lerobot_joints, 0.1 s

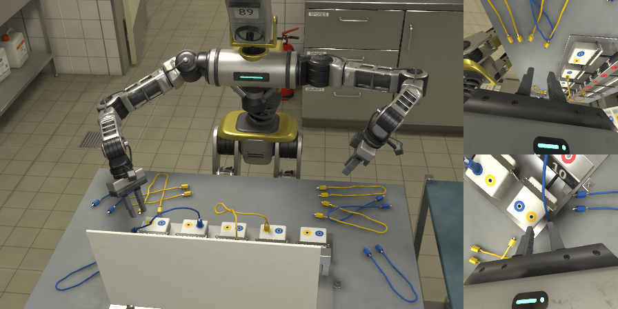R joints 47 57 -44 91 -101 78 -31, 508 -306 85, 25 30 -92, 81 -59 2, 28. L joints 93 79 -87 102 -60 89 104, 379 319 202, -10 -47 -88, 98 -18 -1, 28. Torso joints 417. Base. Camera 1820 221 1240, -81 -14 -57, -15 99 -4
{"right_j1.pos": 47.4, "right_j2.pos": 57.4, "right_j3.pos": -44.2, "right_j4.pos": 91.3, "right_j5.pos": -101.1, "right_j6.pos": 77.7, "right_j7.pos": -31.2, "right_grip.pos": 26, "left_j1.pos": 92.9, "left_j2.pos": 78.8, "left_j3.pos": -87.0, "left_j4.pos": 101.6, "left_j5.pos": -60.0, "left_j6.pos": 89.5, "left_j7.pos": 103.8, "left_grip.pos": 26, "t1.pos": 417.3, "forward.pos": 0.0, "left.pos": 0.0, "turn_left.pos": 0.0}

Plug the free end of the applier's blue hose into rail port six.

{"right_j1.pos": 51.5, "right_j2.pos": 54.4, "right_j3.pos": -46.7, "right_j4.pos": 83.5, "right_j5.pos": -102.5, "right_j6.pos": 83.5, "right_j7.pos": -36.6, "right_grip.pos": 26, "left_j1.pos": 92.9, "left_j2.pos": 78.9, "left_j3.pos": -87.0, "left_j4.pos": 101.6, "left_j5.pos": -60.0, "left_j6.pos": 89.5, "left_j7.pos": 103.8, "left_grip.pos": 26, "t1.pos": 417.4, "forward.pos": -0.2, "left.pos": 0.0, "turn_left.pos": 0.0}
